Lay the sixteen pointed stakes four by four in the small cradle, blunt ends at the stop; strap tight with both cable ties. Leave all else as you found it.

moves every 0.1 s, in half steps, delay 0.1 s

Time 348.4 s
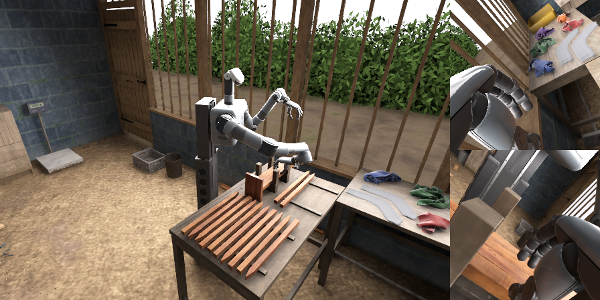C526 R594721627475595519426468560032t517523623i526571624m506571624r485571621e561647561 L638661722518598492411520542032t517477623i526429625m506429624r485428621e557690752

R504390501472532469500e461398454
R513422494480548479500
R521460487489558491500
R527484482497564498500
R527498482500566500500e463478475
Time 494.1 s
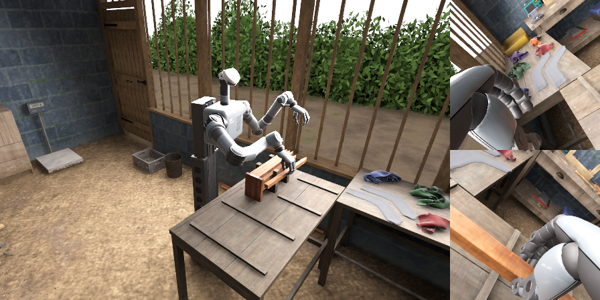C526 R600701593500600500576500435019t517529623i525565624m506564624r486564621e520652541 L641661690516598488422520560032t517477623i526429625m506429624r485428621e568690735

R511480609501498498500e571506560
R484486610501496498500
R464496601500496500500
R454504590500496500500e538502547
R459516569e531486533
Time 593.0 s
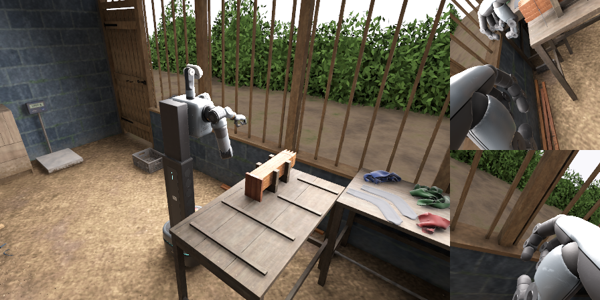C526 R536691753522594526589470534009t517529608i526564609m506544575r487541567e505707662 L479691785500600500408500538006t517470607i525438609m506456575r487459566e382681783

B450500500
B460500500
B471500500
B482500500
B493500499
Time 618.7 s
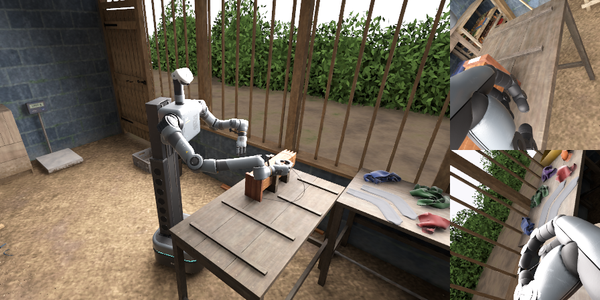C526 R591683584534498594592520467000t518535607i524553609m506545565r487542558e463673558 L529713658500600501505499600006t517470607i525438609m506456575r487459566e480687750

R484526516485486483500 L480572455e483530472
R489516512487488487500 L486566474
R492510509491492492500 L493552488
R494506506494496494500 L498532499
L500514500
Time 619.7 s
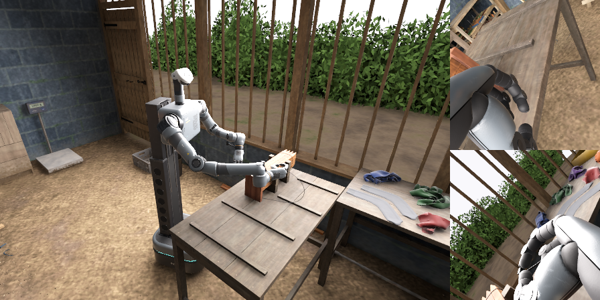C526 R587691588522506597598501478000t518535607i524553609m506545565r487542558e465676563 L524732647500600500505500600006t517470607i525438609m506456575r487459566e477694743

R504490493507508507500
R509486489509510511500
R513482487512512515500
R519466482517514518500
R523456477518518519500
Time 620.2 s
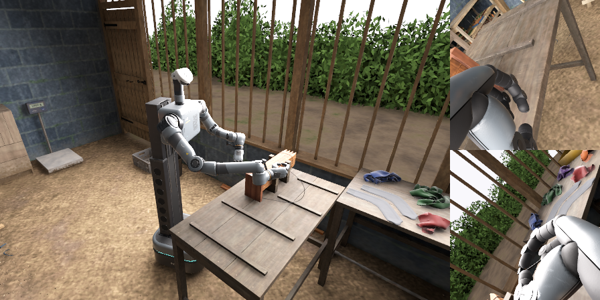C526 R589688586528501596595511472000t518535607i524553609m506545565r487542558e464676561 L524732647500600500505500600006t517470607i525438609m506456575r487459566e477694743

R528442473517518521500e502458465
R531432472515516520500
R532424471510514514500
R528426476506510509500
R526422479501506503500
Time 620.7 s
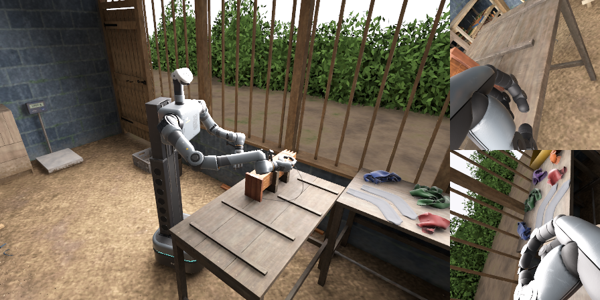C526 R597671579543494590586532461000t518535607i524553609m506545565r487542558e465665553 L524732647500600500505500600006t517470607i525438609m506456575r487459566e477693743

R521420483497504498500
R512416489491502492500
R502416497489500488500
R493416507488500485500e493468481
R483418515487498484500e485470476
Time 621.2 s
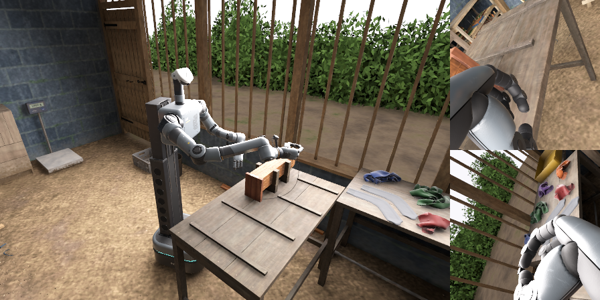C526 R602649575545497589586527457000t518535607i524553609m506545565r487542558e469654551 L524732647500600500505500600006t517470607i525438609m506456575r487459566e477694743

R472424524488494485500e481476475
R464432531492492487500
R457438539496490492500
R452446543498488496500
R449448543498488499500
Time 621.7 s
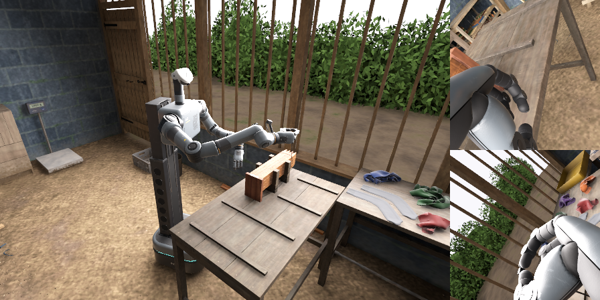C526 R593630582540500592591513460000t518535607i524553609m506545565r487542558e463648544 L524732647500600500505500600006t517470607i525438609m506456575r487459566e477694743

R451450544500488500500
R451446544501488498500
R452446543501490498500
R453452541500494500500
R454460539500496500500e478468483
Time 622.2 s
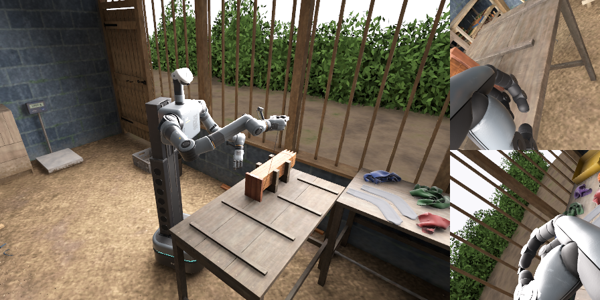C526 R580616594531500595594512469000t518535607i524553609m506545565r487542558e457643539 L524732647500600500505500600006t517470607i525438609m506456575r487459566e477694743

R459470535
R464480531500498500500
R474486524
R482492517
R489496509
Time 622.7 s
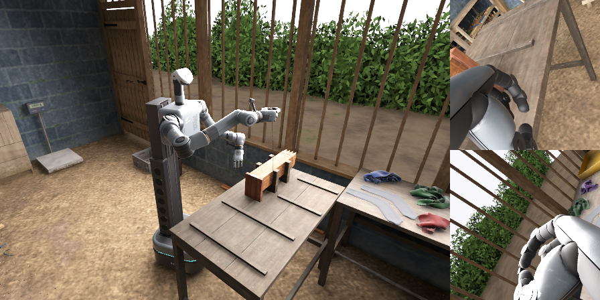C526 R569608603530500596595512471000t518535607i524553609m506545565r487542558e452636535 L524732647500600500505500600006t517470607i525438609m506456575r487459566e477694743

hold
R500500500
hold
hold
R507504490
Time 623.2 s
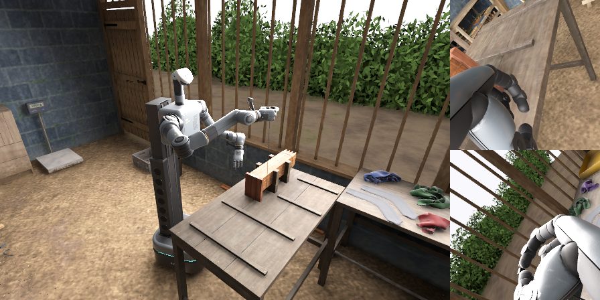C526 R568608604529500596595512471000t518535607i524553609m506545565r487542558e451636535 L524732647500600500505500600006t517470607i525438609m506456575r487459566e477694743

R513508477
R520514467
R524520461 L500500500
R531528454500502500500
R537538452500504500500
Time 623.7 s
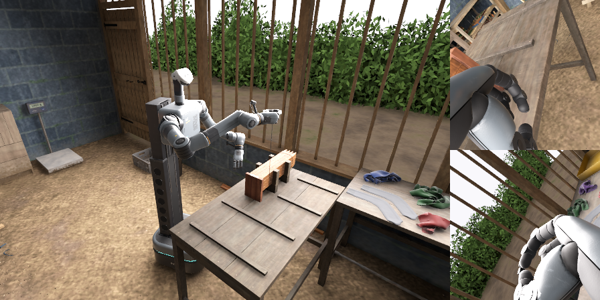C526 R573611597529500596595512471000t518535607i524553609m506545565r487542558e453640536 L524732647500600500505500600006t517470607i525438609m506456575r487459566e477694744

R543546454500506500500
R546552456499508502500
R549554456499510502500
R549550456500512500500
R548550457502514501500e522512517
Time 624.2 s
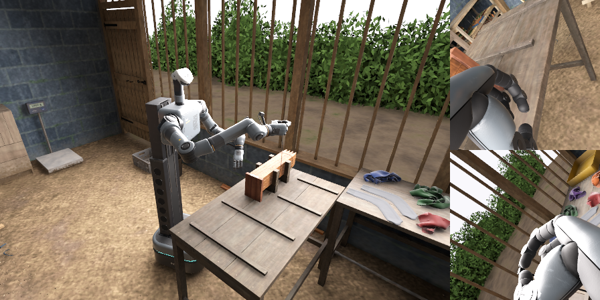C526 R584623585534500594593512466000t518535607i524553609m506545565r487542558e458646540 L524732647500600500505500600006t517470607i525438609m506456575r487459566e477694744

R547554459502514504500e524508518
R542560463506510506500
R537568467508508510500
R528574476510506514500
R518580483513504516500
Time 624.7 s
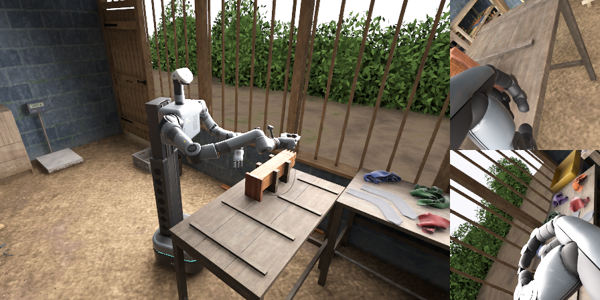C526 R596639574543498590589518458000t518535607i524553609m506545565r487542558e464651546 L524732647500600500505500600006t517470607i525438609m506456575r487459566e477694743

R506584492513502516500
R497584501510502514500
R488582511508500510500e488530504
R480580515504498505500e484534502
R474576521499494497500e483544508
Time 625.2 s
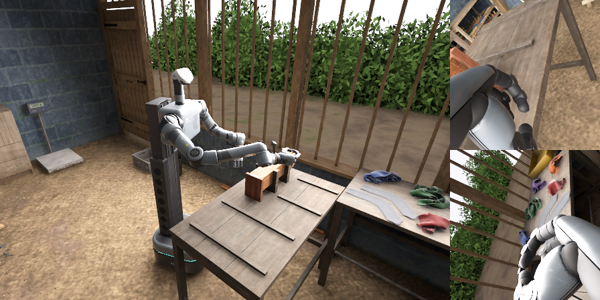C526 R598661573545495589585534459000t518535607i524553609m506545565r487542558e465659550 L524732647500600500505500600006t517470607i525438609m506456575r487459566e477694743

R471576526496490492500
R469574528490486486500
R468570529486484481500
R471558529483484479500
R474546524483484479500
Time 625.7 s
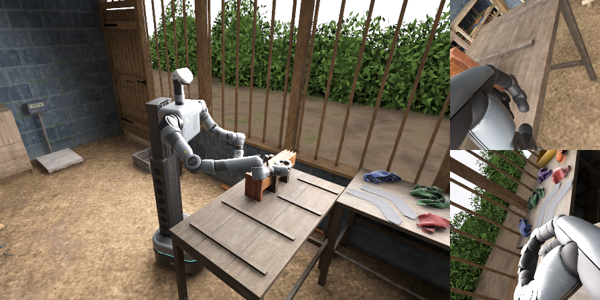C526 R590682580536496593591523466000t518535607i524553609m506545565r487542558e461673555 L524732647500600500505500600006t517470607i525438609m506456575r487459566e477694743

R481530518483484482500
R487522513486486486500
R492512509489490488500
R494508506493494493500
R495504504498496496500
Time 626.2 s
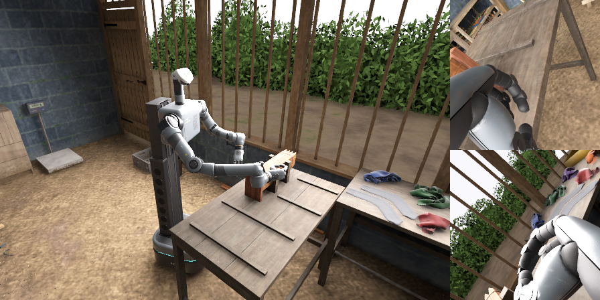C526 R585690585524505597597504476000t518535607i524553609m506545565r487542558e462677560 L524732647500600500505500600006t517470607i525438609m506456575r487459566e477694743

hold
hold
hold
L516496516497490501500
L534492532492480502500
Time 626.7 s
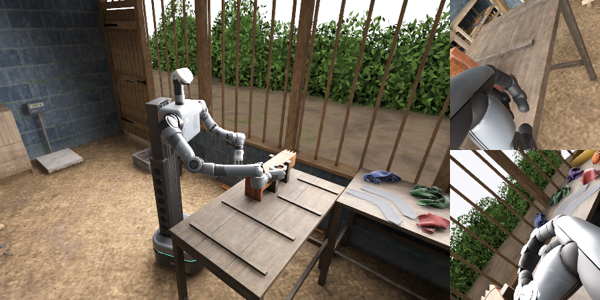C526 R584691585522505597597502477000t518535607i524553609m506545565r487542558e462677561 L524732647500600500505500600006t517470607i525438609m506456575r487459566e477694743

L553488550489470502500
L567484565488462504500
L578482574485456504500
L583482577483452503500e465502513
L586484577483452503500e472506503
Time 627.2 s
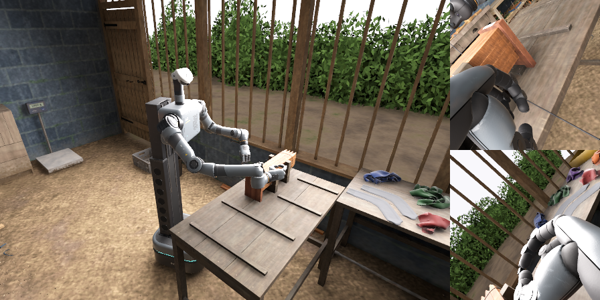C526 R584691585522505597597502477000t518535607i524553609m506545565r487542558e462677561 L540728661499599489475510596006t517470607i525438609m506456575r487459566e471692750

L587486575483452503500
L589488572485450504500
L593494570485450504500
L597498563483450503500
L599504557483450503500
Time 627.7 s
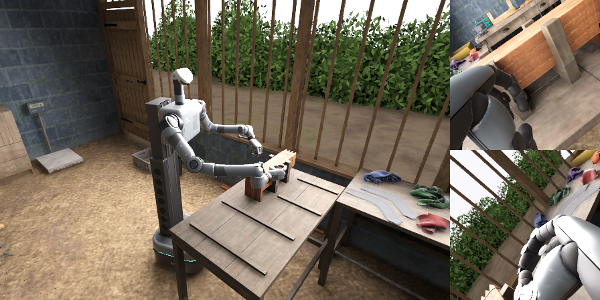C526 R584691585522505597597502477000t518535607i524553609m506545565r487542558e462677561 L564725681504596474434522572006t517470607i525438609m506456575r487459566e467693749

L602510549483450503500
L604516543484450502500
L606522535486452503500
L608526529486452503500
L609528525486452503500
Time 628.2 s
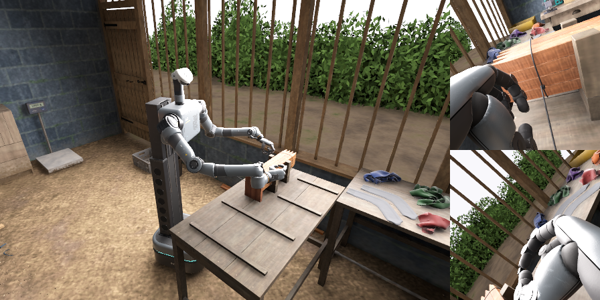C526 R584691585522505597597502477000t518535607i524553609m506545565r487542558e462677561 L592728695515591462409527530006t517470607i525438609m506456575r487459566e476697738

L606530521486454503500
L596534504489462502500
L583540484493474500500
L558534471498486499500
L534524470
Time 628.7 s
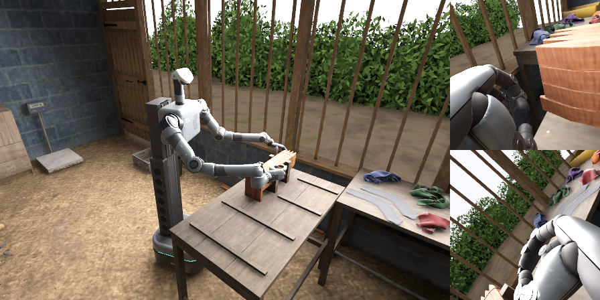C526 R584691585523505597597502477000t518535607i524553609m506545565r487542558e462677561 L619737698526587458404525492006t518470607i525438609m506456575r487459566e494695720

L515510481
hold
hold
hold
hold
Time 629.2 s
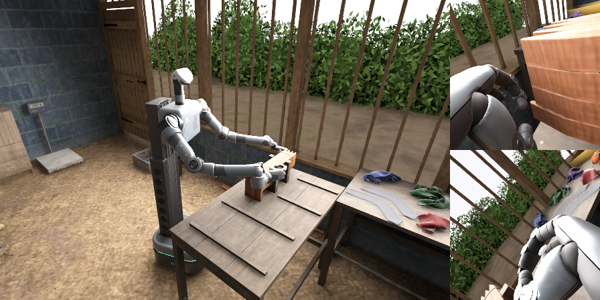C526 R584691585522505597597502477000t518535607i524553609m506545565r487542558e462677561 L624740694528587459404526490006t518470607i525438609m506456575r487459566e499693715

L498500499
hold
L496498499
L493498500
L491498499
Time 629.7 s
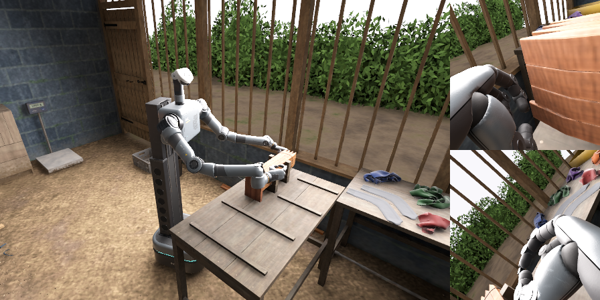C526 R584691585522505597597502477000t518535607i524553609m506545565r487542558e462677561 L623740694528587459404526490006t518470607i525438609m506456575r487459566e498693715

L492498497
L493498496
Rt500504499i500496498 L494498494
L494500494
L494500494
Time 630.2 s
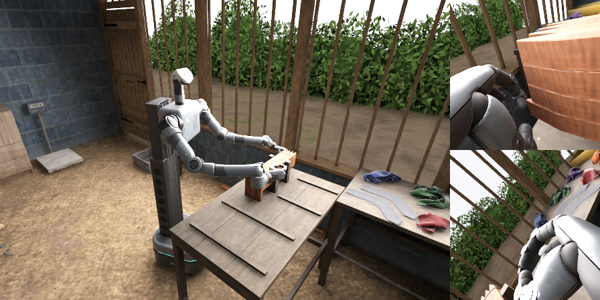C526 R584691585522505597597502477000t517535607i524553609m506545565r487542558e462677561 L621740693528587459404526490006t518470607i525438609m506456575r487459566e496695715

L494500491
L492500490
L493500488
L493500488i500503499
R499500497 L493500488
